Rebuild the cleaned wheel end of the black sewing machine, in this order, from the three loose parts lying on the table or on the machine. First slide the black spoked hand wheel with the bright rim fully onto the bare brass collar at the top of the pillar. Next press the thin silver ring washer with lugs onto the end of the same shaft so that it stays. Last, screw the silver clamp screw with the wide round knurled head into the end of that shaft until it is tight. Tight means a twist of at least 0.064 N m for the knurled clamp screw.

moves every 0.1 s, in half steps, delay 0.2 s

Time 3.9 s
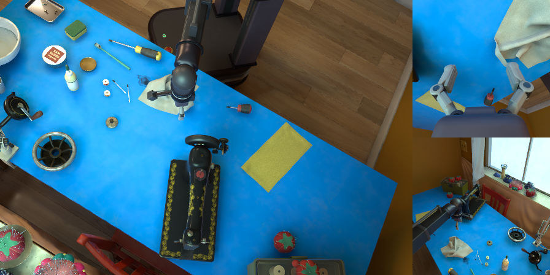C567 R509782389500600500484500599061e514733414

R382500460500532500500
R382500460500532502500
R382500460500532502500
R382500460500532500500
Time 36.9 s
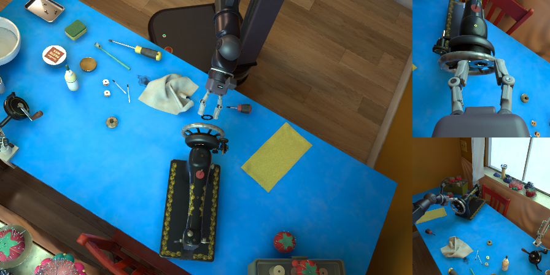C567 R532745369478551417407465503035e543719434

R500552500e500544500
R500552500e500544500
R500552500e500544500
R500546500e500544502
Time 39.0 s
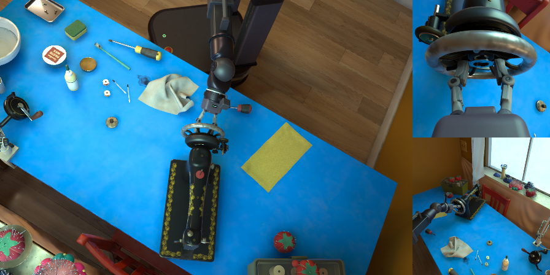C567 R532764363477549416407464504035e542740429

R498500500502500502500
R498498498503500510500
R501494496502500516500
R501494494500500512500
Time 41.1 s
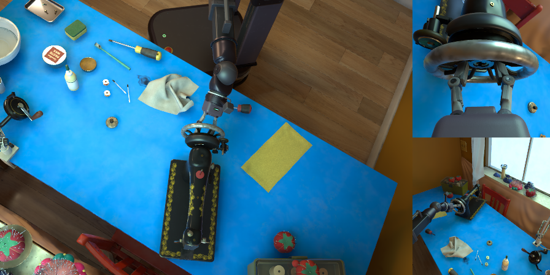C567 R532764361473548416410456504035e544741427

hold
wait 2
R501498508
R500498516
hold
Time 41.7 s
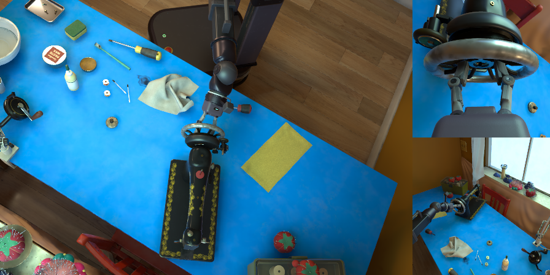C567 R532764361473548416410456504035e544741427

hold
R499500494
R499500490
R499500490
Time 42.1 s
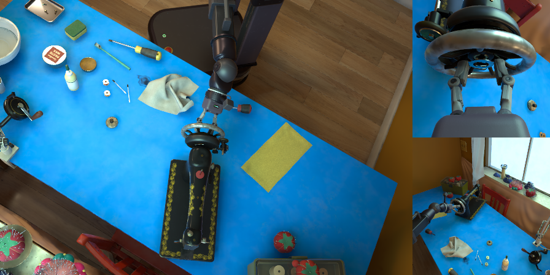C567 R532764363473548416410456504035e544741429

R499500492
R499498494
R499498494
R499500494
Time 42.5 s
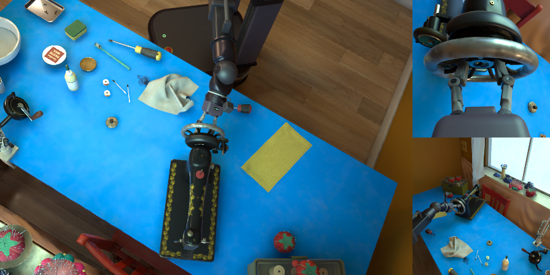C567 R532764361473548416410456504035e544741427

R499500492
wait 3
R499500496
R500500498
hold
R500500500
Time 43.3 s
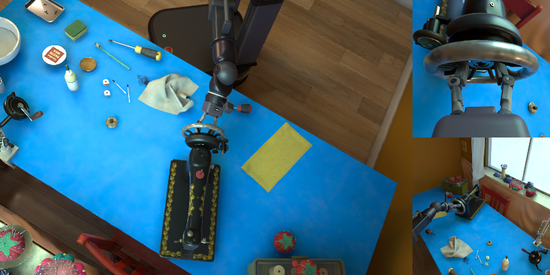C567 R532764361473548416410456504035e544741427

hold
hold
hold
R500500502
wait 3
R499498506
R500498512
R501498510
hold
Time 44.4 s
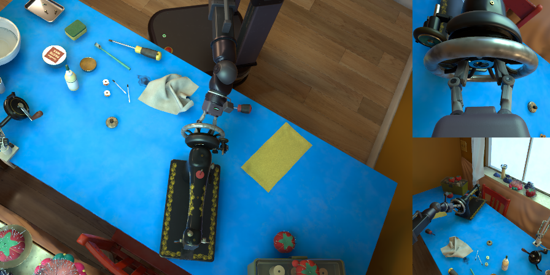C567 R532764362473548416410456504035e544741428

R500500500
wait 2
R500502500
R500506500e500506500
R500506500e500508500
hold
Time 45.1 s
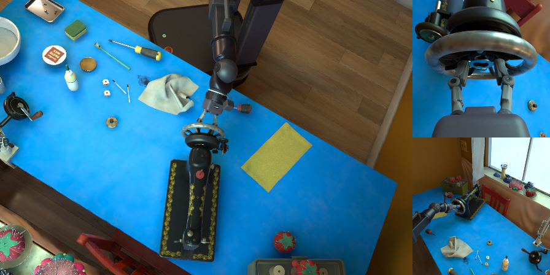C567 R532764363473548416410456504035e544741429

hold
R498496498499498506500
R499492496498498512500
R499494494
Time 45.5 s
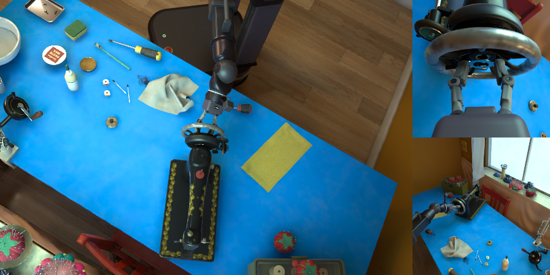C567 R532765363473548416410456504035e544742429

R501498494
R501500496
hold
hold
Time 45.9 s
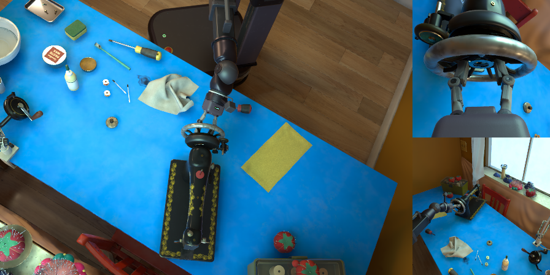C567 R532764362472546416413452503035e545741428

R498502500
R498502500502500500500
R500500498
R500498498500500500500
R500500498
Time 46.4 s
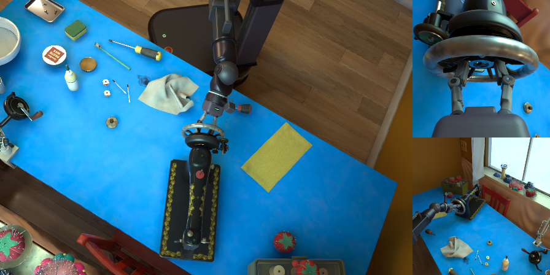C567 R532764361471546416413452503035e545742428

R498500498
R499500496
R499500494
R499500492
R499500490
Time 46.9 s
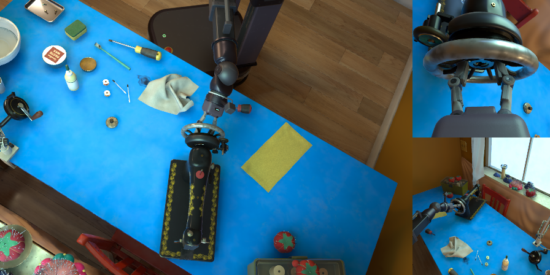C567 R532764361471546416413452503035e545741427

hold
hold
hold
R499500492
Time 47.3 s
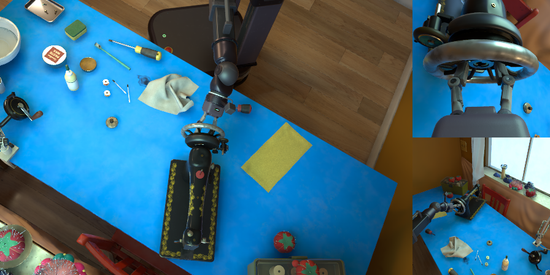C567 R532764361471546416413452503035e545741427

R499500496
hold
R500500498500500500510
hold
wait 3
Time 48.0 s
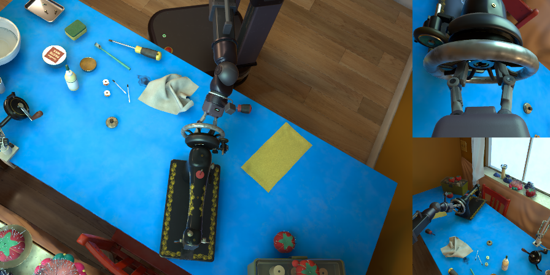C567 R532764361471546416413452503040e545741427

hold
R500500512
R500500528
R503500553
R505500569
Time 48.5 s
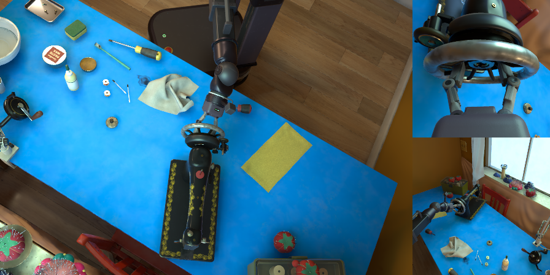C567 R532764361471546416413452503045e545741428

R505498551
R502500518
hold
hold
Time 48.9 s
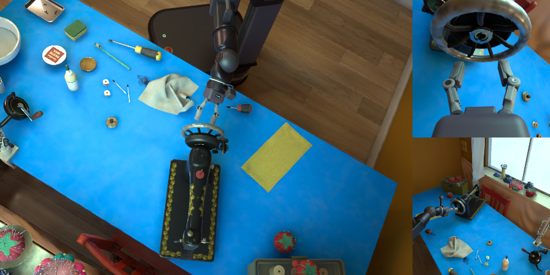C567 R532764373471546416413452503045e546741439

R454514498519502523512
R408526496538504546500
R390528495548506551500
R393524502552506549500
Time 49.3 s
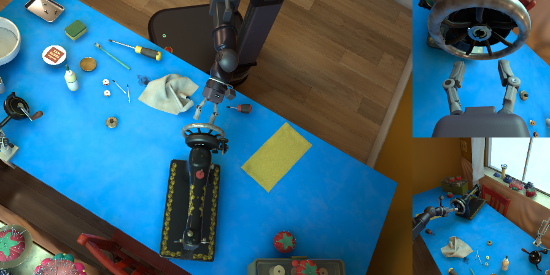C567 R529765373468549419416446501047e544741438

R394520508554504546500
R396516510557504542500
R397512514561504539500
R403508517564504537500
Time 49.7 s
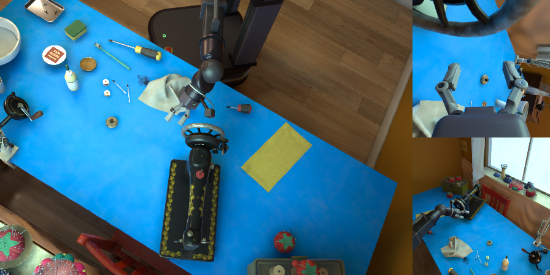C567 R506770373446559440440423478057e534741427

R406504522566504531500
R410498522567504525500
R414492523568504521500
R420488525570506518500
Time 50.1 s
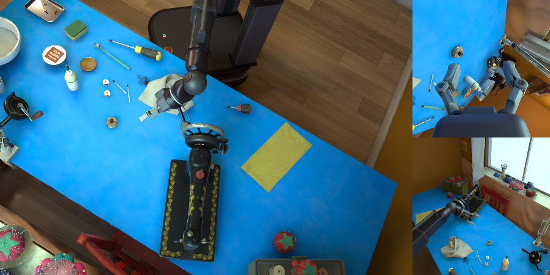C567 R485772376428563471460428444057e523742416

R428486526571508514500
R432482525572508508500
R438478524572510502500
R447474521567510497500
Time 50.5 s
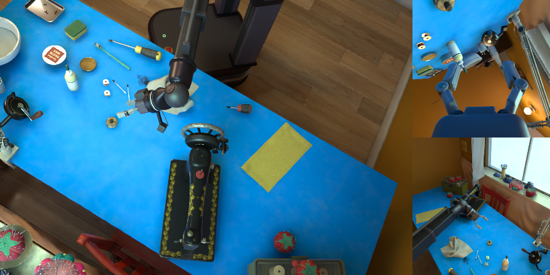C567 R467770381419559505465459416057e511742404

R468482514541508497500
R489492505514504498500
R500496502
hold
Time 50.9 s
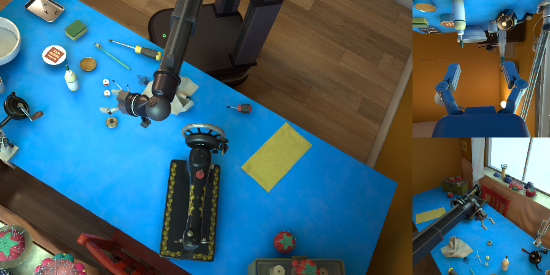C567 R457767386421551534460499408057e501742394

hold
R500508500e502510500
R500520500e502522500
R500534500e500534500
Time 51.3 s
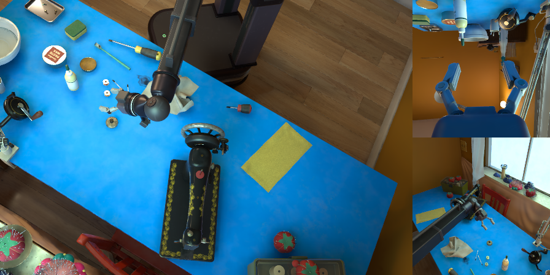C567 R457766386421550535459500409057e501741393

R500546500e500540500
R500558500e498544502
R500556500e498544500
R500552500501500504500e498544500
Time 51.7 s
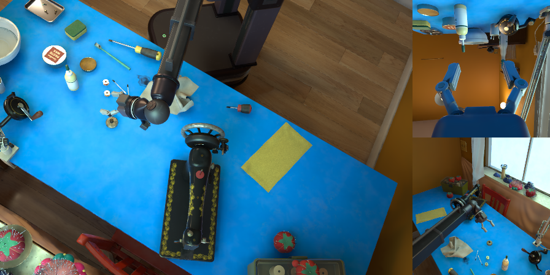C567 R457773386421551535459500409057e501748393

R500548500e500544500
R500550500e500544500
R500552500e498544500
R500550500e500544500
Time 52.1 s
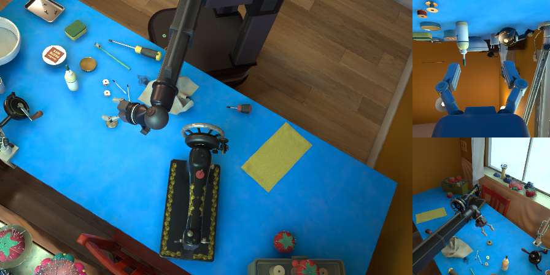C567 R457783386422552535459500409057e500758394

R500550500e498544500
R500548500e500544500
R500538500e502544498
R500524500e502528498
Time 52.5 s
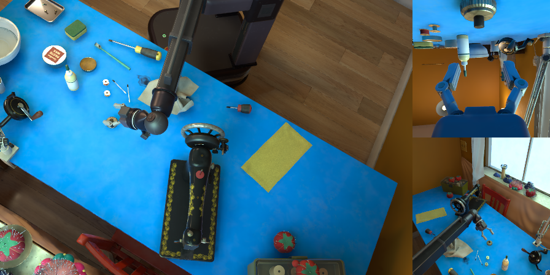C567 R457793386422552535459500409057e501768394

R500508500
hold
hold
hold
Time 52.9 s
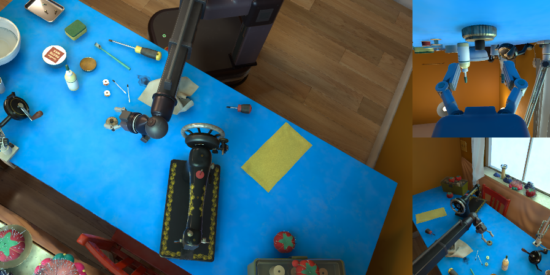C567 R457799386421550535459500409057e501774393

R498500502
R496500501
hold
hold
hold
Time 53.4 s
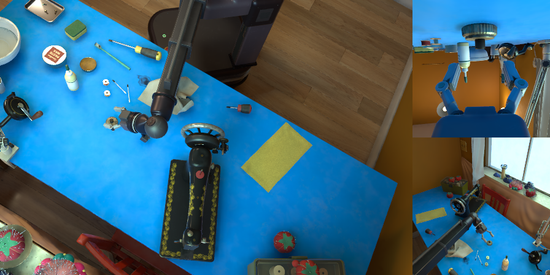C567 R456799386421550535459500409057e501774394

R500504500
R500518500e500518500
R500534500e500534500
R500542500e500542500
R500538500e500538500
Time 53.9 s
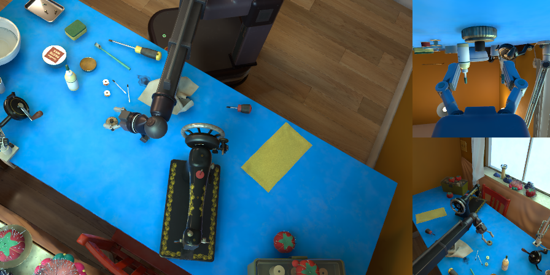C567 R456800386421550535459500409057e500776394

R500524500e500524500
hold
hold
hold
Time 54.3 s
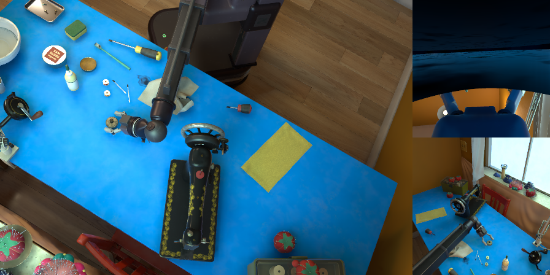C567 R456808386421550535459500409057e500783394

hold
R500500502500500500473
hold
R500500500
hold
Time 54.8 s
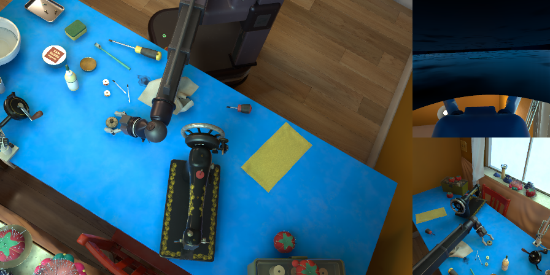C567 R456808386421550535459500409057e500783394

hold
hold
hold
hold
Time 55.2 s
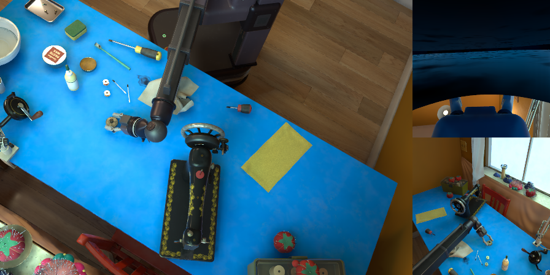C567 R456808386421550535459500409041e500783394

R500496500
R500484500e500484500
R500468500e500468500
R500456500e500460500
R500452500e500456500
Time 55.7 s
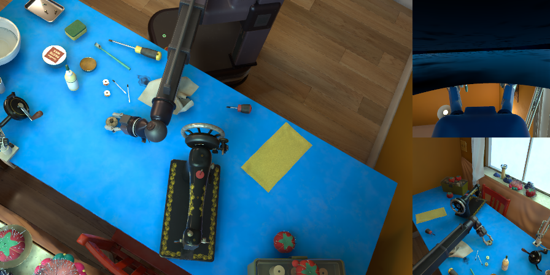C567 R456806386421550535459500409040e501782394

R500460500e500460500
R500478500e500478500
hold
hold
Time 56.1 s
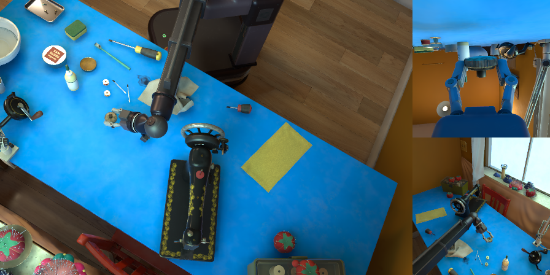C567 R456797386421550535459500409040e501773394

R500500500472518512500
R502502498442538524500
R505502497431546529500
R506502497431546529500
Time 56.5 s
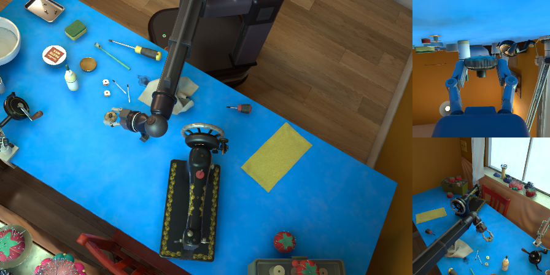C567 R456797386421550535455491411040e501772394

R506502497431546529500
R505502497431546531500
R505502497431546531500
R505502497431546529500
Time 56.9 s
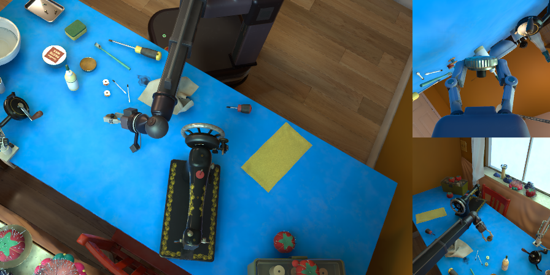C567 R457797385422551536437442448040e501772393

R505502497431548529500
R505502497433548531500
R506504497433548531500
R506504497433548531500
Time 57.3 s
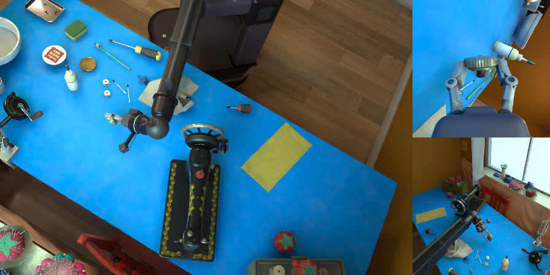C567 R458798385423553536446416508040e501772392

R505502497433548529500
R505504497433550529500
R506504497433550529500
R506504497433550531500
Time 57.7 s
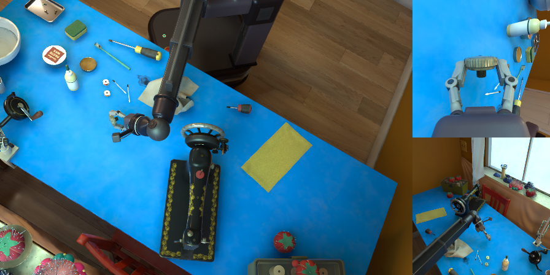C567 R460798384424554537478425563040e502772391

R506506497433550529500
R509508495436548526500
R513516492450538513500
R517524490464524499500
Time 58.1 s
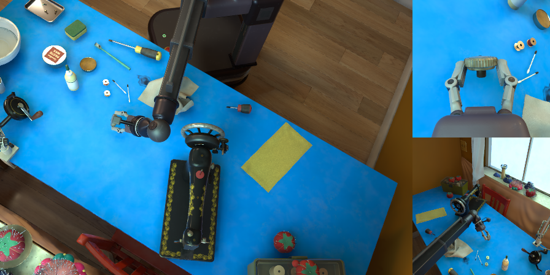C567 R461800383426556538520465592040e502772390

R520526489471518492500
R519524491475516491500
R513516494485510494500
R504506499494504497512
